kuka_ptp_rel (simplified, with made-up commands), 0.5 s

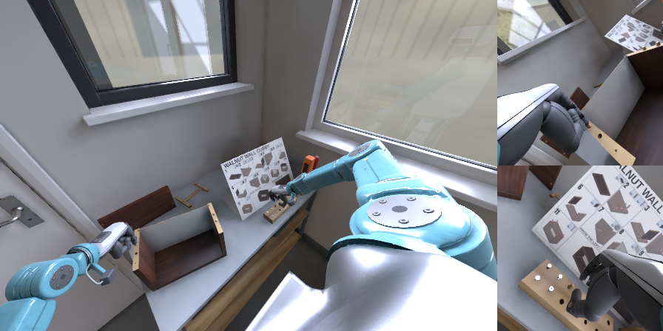R joints 57 73 -107 69 -4 5 99, 400 -558 834, 0 0 -100, 100 0 0, 12, tips 17 28 106, 17 66 108, 7 44 74. L joints 39 12 -40 82 39 -48 -4, 561 7 973, 18 -25 -95, -73 61 -30, 0, tips 21 -44 80, 18 -45 123, 6 -44 74. Torso joints 419. Base. Head -44 37. Camera 97 -62 1491, 58 -56 -59, -70 -72 0

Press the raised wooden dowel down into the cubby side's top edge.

R: PTP_REL {A1 -0.70, A2 0.00, A3 0.74, A4 -0.14, A5 0.12, A6 0.08, A7 -0.32}
L: PTP_REL {A1 2.39, A2 3.42, A3 2.34, A4 7.89, A5 2.08, A6 -7.87, A7 2.85}
L: SET_index({index_x -2.1, index_y -8.4, index_z 4.3})
